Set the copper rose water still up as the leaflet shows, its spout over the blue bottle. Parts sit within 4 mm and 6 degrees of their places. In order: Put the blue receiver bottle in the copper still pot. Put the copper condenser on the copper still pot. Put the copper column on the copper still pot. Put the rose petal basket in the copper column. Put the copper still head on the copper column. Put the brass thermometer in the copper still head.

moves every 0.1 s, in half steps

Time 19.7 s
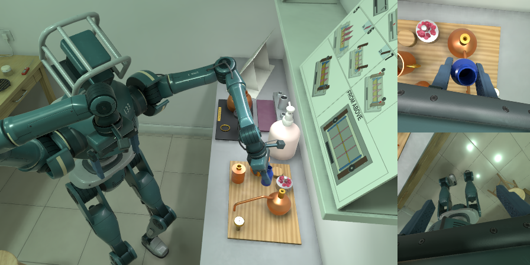C543 R446659392501600501434501424110e376619368 L564729437541590489474500403038e526659515

L456530607501480501500e486536598
L457530608501480501500
L456528607500482500500
L456528607500482500500e464546594
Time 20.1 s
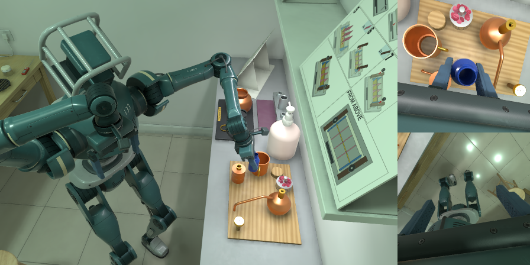C543 R446659392501600501434501424110e376619368 L555735460542590494488499401038e521666536

L456530607501480501500
L457528608501480501500
L456528607501482501500
L456528607501482501500
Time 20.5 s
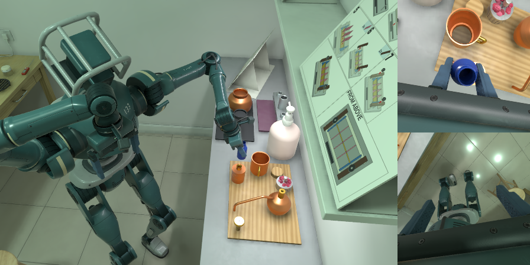C543 R446659392501600501434501424110e376619368 L547741483542591500502499400038e510676556

L460528608501482501500
L466526609500482500500
L470526610501480499500
L474526612501480499500
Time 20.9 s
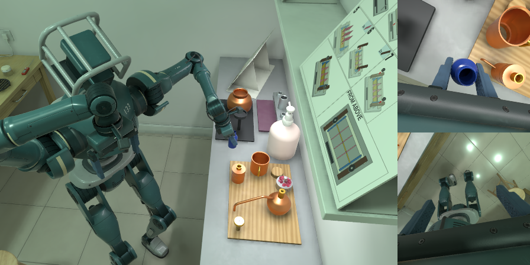C543 R446659392501600501434501424110e376619368 L539747506542591506515500401038e490684572

L480526612501482501500
L485526613501482501500e392516538
L490526614500480500500e398510527
L491528613500480500500e408506518
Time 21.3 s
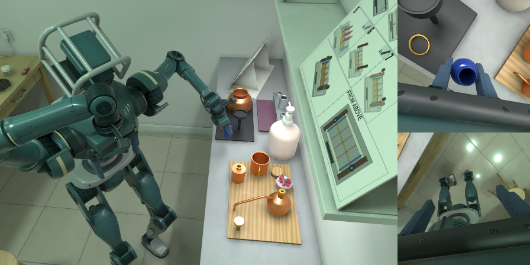C543 R446659392501600500434501424110e376619368 L536752530540591512528500404038e467688581

L492528611500482500500e423498510
L493528597501484499500e440500505
L494526580501488499500e456500502
L495524558500492500500
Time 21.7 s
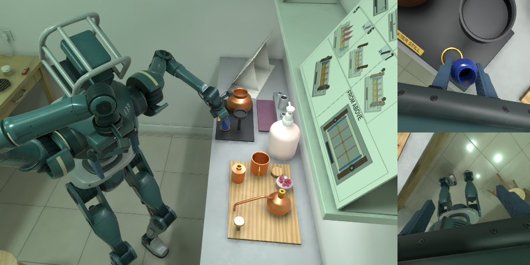C543 R446659392501600500434501424110e376619368 L535758551539591517539500408038e453688582

L498522537e493488501
L499514517
L500504506
hold
hold
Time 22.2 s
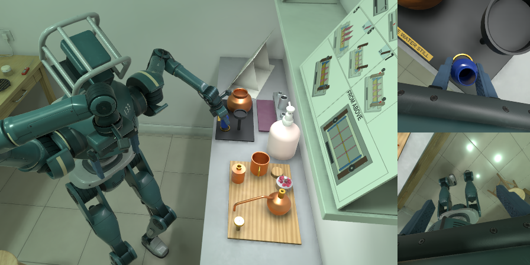C543 R446659392501600500434501424110e376619368 L535761556538591517541500409038e452686582

hold
L503504500
L506508497501500499500
L507510499
L506510500
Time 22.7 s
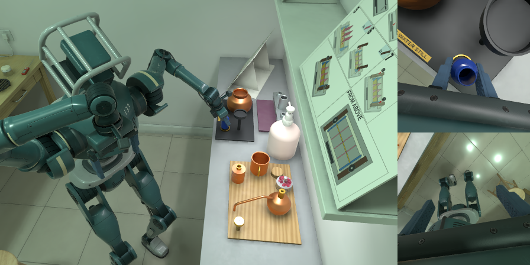C543 R446659392501600500434501424110e376619368 L536763555539591517541500409038e453686582

L503510500
L500512500
L499512499
L500510500
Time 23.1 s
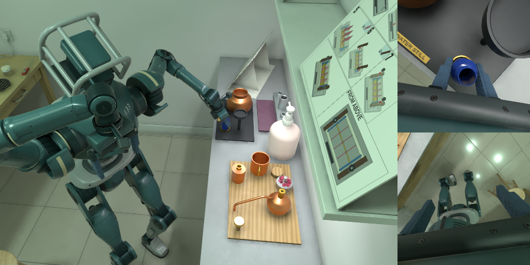C543 R446659392501600500434501424110e376619368 L536765555539590517541500409038e454687582

L500508500
hold
hold
hold
L500502500500500500520
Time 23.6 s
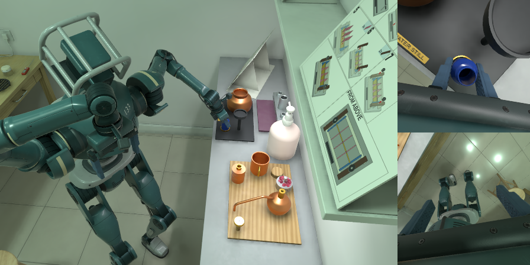C543 R446659392501600500434501424110e376619368 L536766556539590517541500409038e455687582

hold
hold
L500500500
hold
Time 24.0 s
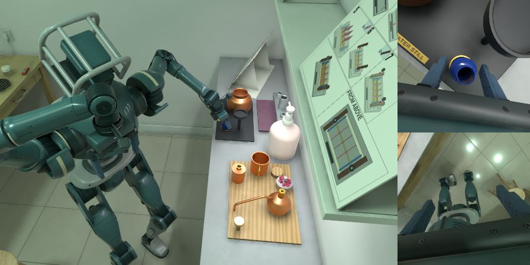C543 R446659392501600500434501424110e376619368 L536766555539590517541500409058e455687582

hold
hold
hold
L500478500
L500456500e486488502
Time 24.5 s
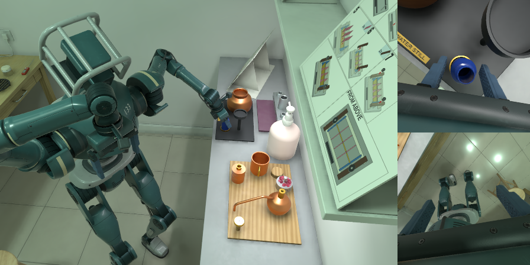C543 R446659392501600500434501424110e376619368 L536763556539590518541500409058e454686582

L500432500e480484502
L502420496500500500522e484484501
L503420470500502503500e500486503
L506432444498506504500e528492499
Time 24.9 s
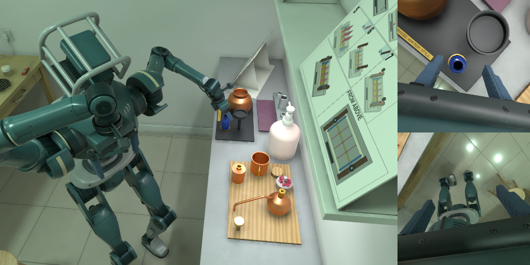C543 R446659392501600500434501424110e376619368 L536747552538591517540500408075e452683583

L509456417498508504500e554496497
L511478401497510505500e578498492
L511494396498510507500e591500488
L510502394498510507500e599500478
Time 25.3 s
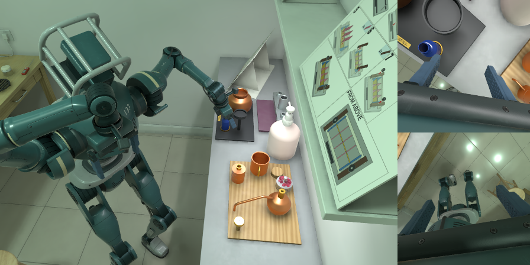C543 R446659392501600500434501424110e376620368 L538743531535593513533501406080e466683581

L512502393497510505500e599496473
L510502394497510505500e600494464
L510504394498512507500
L510504394498512507500
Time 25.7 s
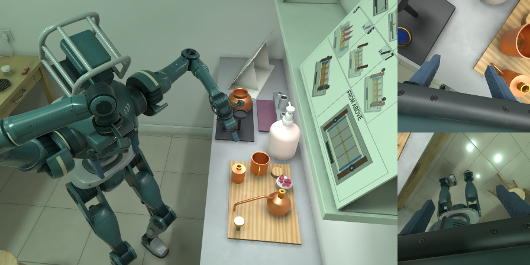C543 R446659392501600500434501424110e376619368 L540744509532594509525500403080e488681573

L510504397498510507500
L511502396497510505500
L510502394497510505500
L510504397497510505500
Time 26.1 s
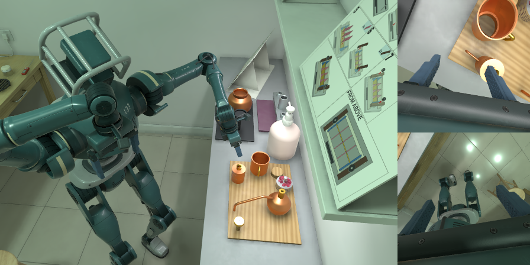C543 R446659392501600500434501424110e376619368 L542745486528596506519500402080e508678558

L508508410497510505500
L508510425498508504500
L506512446
L503514465499502501500
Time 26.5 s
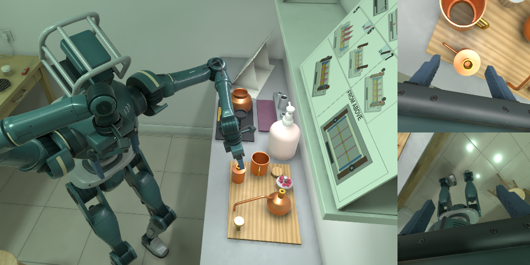C543 R446659392501600500434501424110e376619368 L543747472526596504514500401080e518677544

L501510483
hold
L500500500
hold
L501502499
L501514499
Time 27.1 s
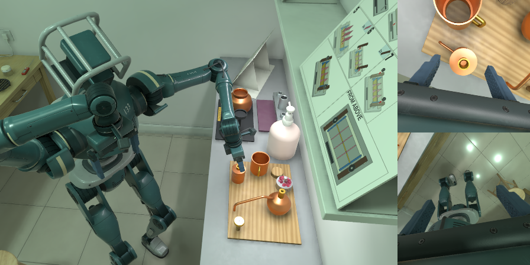C543 R446659392501600500434501424110e376619368 L543748471526597503514499401080e519677542

L503528500
L503542500e508504488
L503552497
L503550497
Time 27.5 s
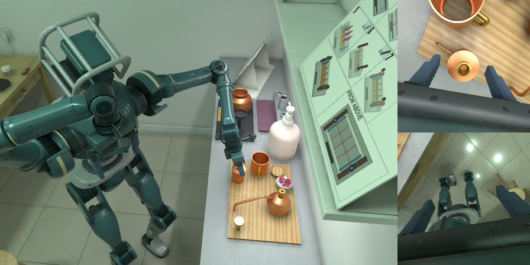C543 R446659392501600500434501424110e376619368 L544756470526597503514499401080e521678540

L499544501
L500532500
L500522500
hold
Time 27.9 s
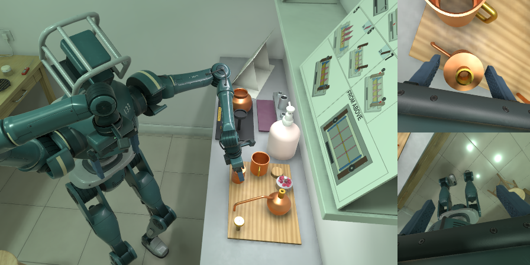C543 R446659392501600500434501424110e376619368 L544763470526597503514499401080e521681538

hold
L500500500
L500500500500500500460
L500500500501500499460
L500500500501500499460
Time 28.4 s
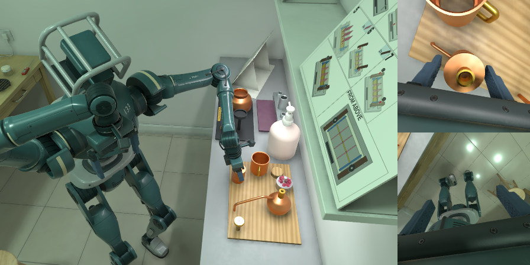C543 R446659392501600500434501424110e376619368 L544764470526597503514500401071e521681538

L500500500500500500460
L500500500500500500460
L500500500500500500490
L500500500500500500490
L500500500500500500490
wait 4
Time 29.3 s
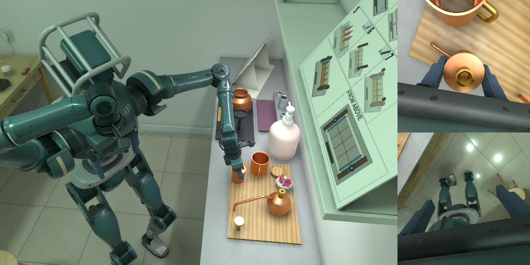C543 R446659392501600500434501424110e376619368 L544764470526596504514500401059e522681538

L500478500
L501456504500498500500
L504440526499488501500
L506436554500472500500
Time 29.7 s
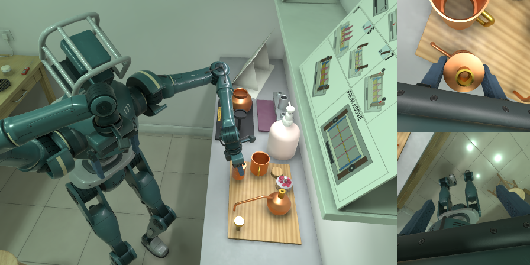C543 R446659392501600500434501424110e376619368 L544756472526597504517500401059e520679541

L507444580500454500500
L509452597500442500500
L508460605500436500500
L510462607501434501500
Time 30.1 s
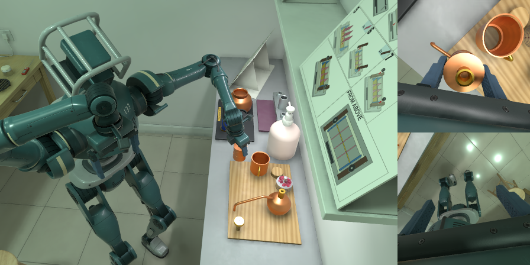C543 R446659392501600500434501424110e376619368 L546746492522597513553499415059e511678555

L510464607501434501500
L510464607501436499500
L508464605501436499500
L508464605500436500500e453512534
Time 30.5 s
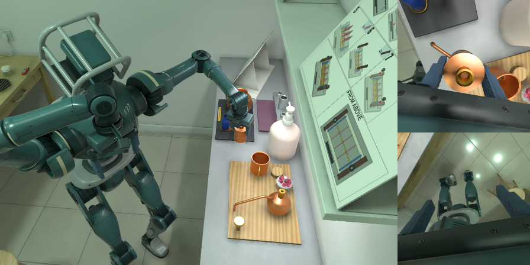C543 R446659392501600500434501424110e376619368 L548738514514597522586499449059e500679566

L508466605500434500500e457514530
L510466604501436501500e463514525
L507466604501436501500e471510518
L507470601501436499500e475508514
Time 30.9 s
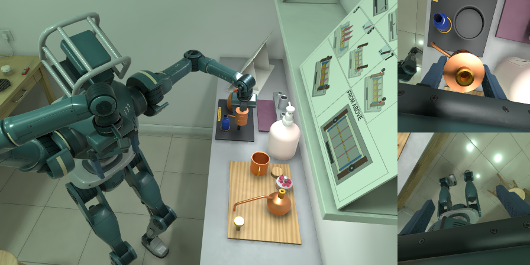C543 R446659392501600500434501424110e376619368 L550731536501597525600500494059e492682571

L506480591501444499500e478510512
L507490577501456499500
L506506554503474500500
L504516531501490501500
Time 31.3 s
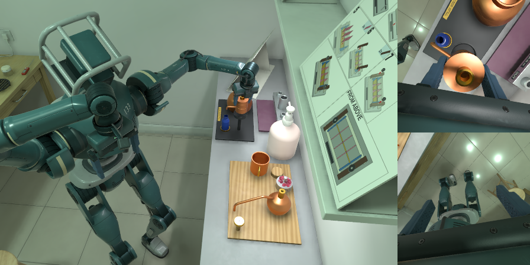C543 R446659392501600500434501424110e376619368 L552729553493597525596500527059e488683573

L502514514500498500500
hold
hold
hold
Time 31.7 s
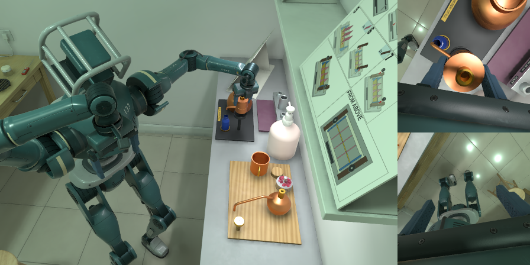C543 R446659392501600500434501424110e376619368 L552731554493597525596500528059e487683574

L499500499
L499506499
L496510498501500501500
L496510498
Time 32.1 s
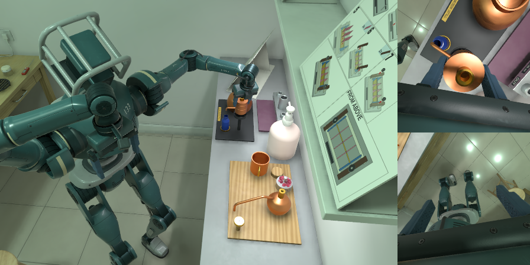C543 R446659392501600500434501424110e376619368 L551733554493597525596500528059e487683574

L499510499
L500510500
L500510500
L499510499
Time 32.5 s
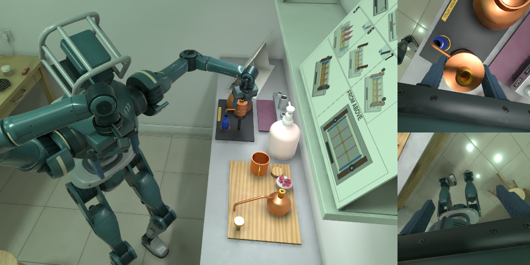C543 R446659392501600500434501424110e376619368 L551735554492596525596500528059e487683574

L499510499
L500510500
L500510500
L500506500
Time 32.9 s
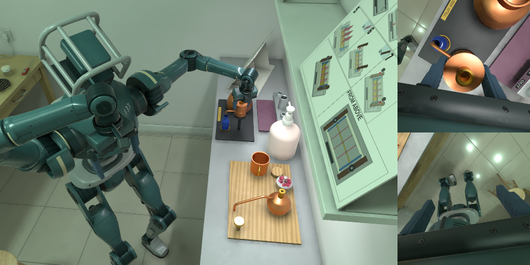C543 R446659392501600500434501424110e376619368 L551737554493597525596500528059e487683574

hold
hold
L500502500500500500521
hold
hold
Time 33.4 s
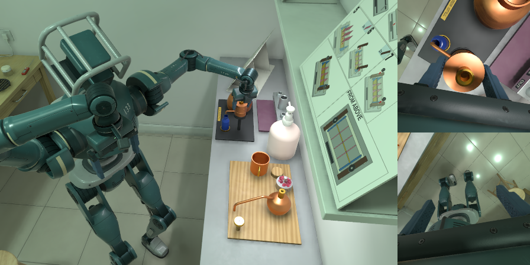C543 R446659392501600500434501424110e376619368 L551737554493597525596500528067e487683574

hold
hold
hold
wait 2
L500478500
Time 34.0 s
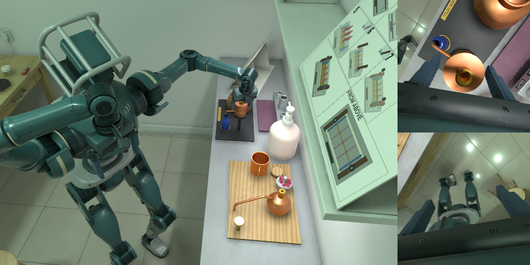C543 R446659392501600500434501424110e376619368 L551738554493597525596500528080e487683574

L500454497500500500522
L504436486
L508436466
L516466434500496500500
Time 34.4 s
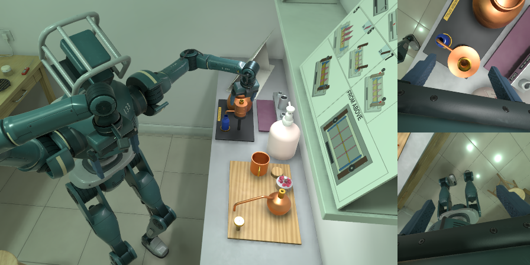C543 R446659392501600500434501424110e376619368 L552726551493597525596500528098e489682573

L524502406500492500500
L526526394500492500500
L524534392500492500500
L523536394500490500500
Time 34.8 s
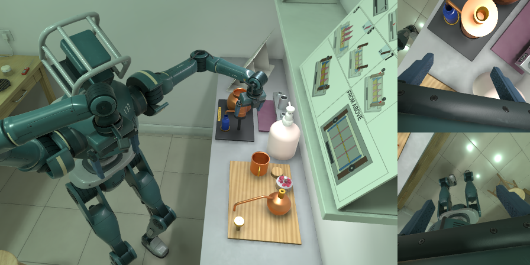C543 R446659392501600500434501424110e376619368 L557729530492597525594500533102e502678564

L523536394500490500500
L526536394499492499500
Re500502500 L526536394499492499500e558490424
L524536395499492499500e555492418
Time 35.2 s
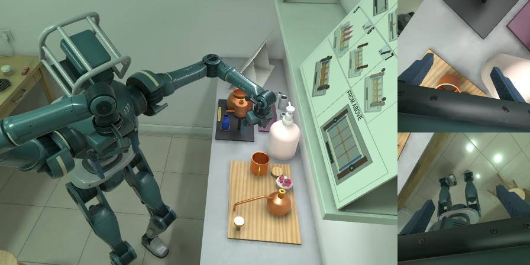C543 R446659392501600500434501424110e376619368 L561737507490596524592500540102e515676549

L524534398499492499500e548498416
L520536412500494500500e538504423
L517534426500494500500e529506431
L513530448
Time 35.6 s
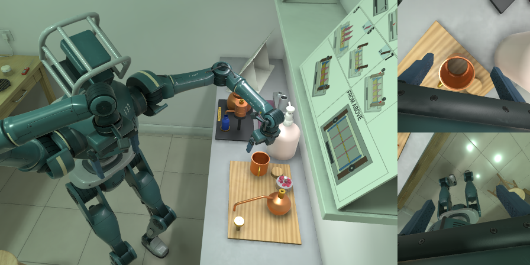C543 R446659392501600500434501424110e376619368 L566744488488596524590500544102e524676532

L508526466
L504516483499500499500
hold
hold
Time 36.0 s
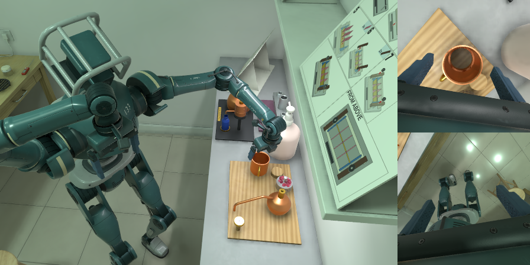C543 R446659392501600500434501424110e376619368 L566748484488597523589500545102e525678527

hold
L501518499
L501538499
L500554500
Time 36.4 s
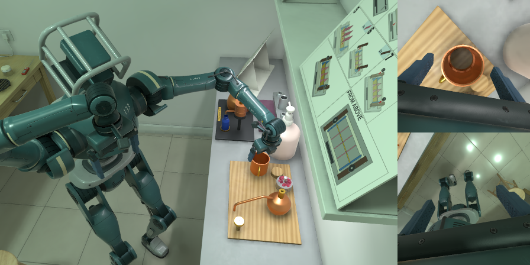C543 R446659392501600500434501424110e376619368 L567752483489597523589500545102e526679527

L501554501499500499500
L500544500
L500530500
L500516500
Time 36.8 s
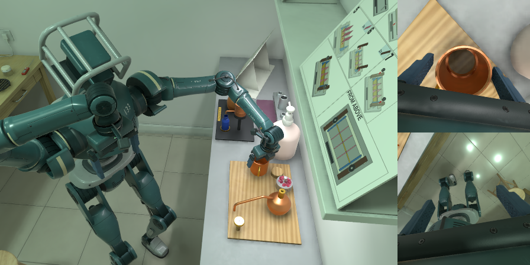C543 R446659392501600500434501424110e376619368 L567761483489597523589500545102e526682525

hold
hold
L500500500500500500460
L500500500500500500460
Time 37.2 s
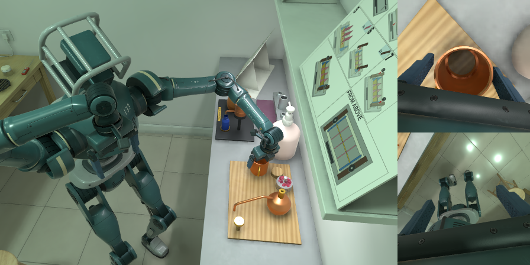C543 R446659392501600500434501424110e376619368 L567762484489597523589500545100e526683525

L500500500500500500460
L500500500500500500460
L500500500500500500460
L500500500500500500490
L500500500500500500490
L500500500500500500490
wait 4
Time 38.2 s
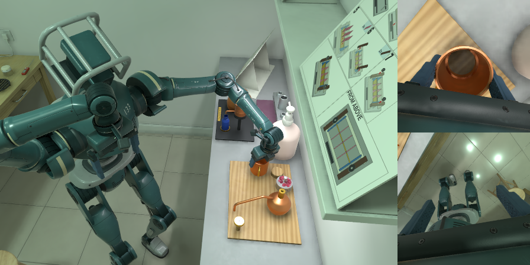C543 R446659392501600500434501424110e376619368 L567762483489597523589500545078e526683525

L500478500
L500454500500502500500
L500428500500510500500
L500412500500518500500
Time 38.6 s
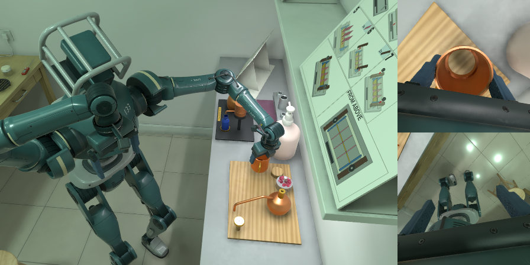C543 R446659392501600500434501424110e376619368 L567754484490597523591499542078e525680527

L503400506500522500500
L502396514501526501500
L501400534501530501500e487468533
L501410552500530500500e479474548
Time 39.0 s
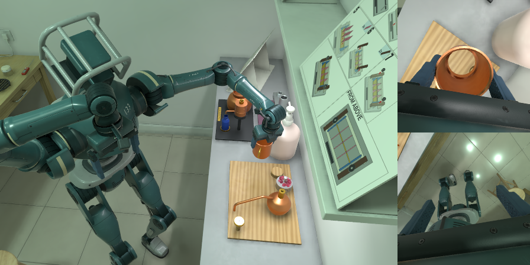C543 R446659392501600500434501424110e376619368 L567735486494597525596499527078e523673533

L503428575499530501500e473486559
L505446590500530503500e465498566
L503466599501528501500e461504567
L504478604500528500500
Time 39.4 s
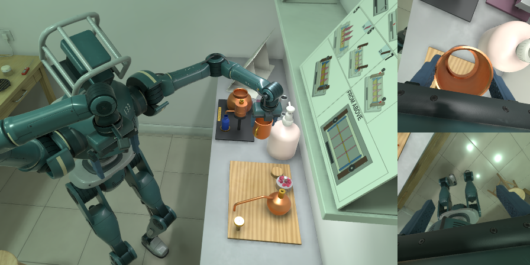C543 R446659392501600500434501424110e376619368 L568720505500597525600500503078e517672546

L504484606500530500500
L504484606500530500500
L504484606500530500500
L504484606501530501500
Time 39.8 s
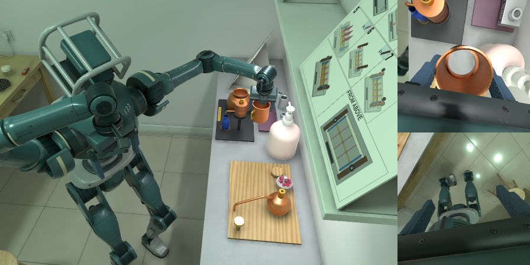C543 R446659392501600500434501424110e376619368 L569717528505597524598499481078e507676559

L504486606503530500500
L503486605501530499500
L500484605500528500500
L496484606500530500500
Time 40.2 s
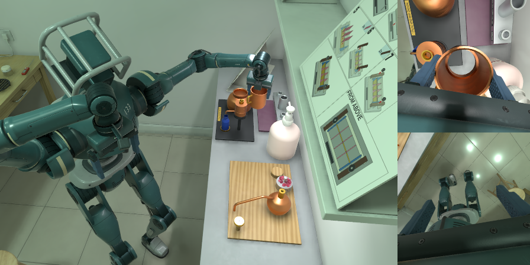C543 R446659392501600500434501424110e376619368 L570714550510597523592500460078e497681567

L490484606500530500500e460526525
L484484605501530499500
L477484604500530500500
L470486602501530501500
